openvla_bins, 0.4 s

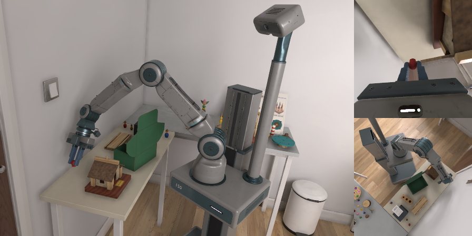R -451 192 1183, -28 95 -12, 91 22 -36, 21. Base. Camera 758, 9 -93 -37

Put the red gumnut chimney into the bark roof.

159 81 111 119 215 164 0 128 128 128
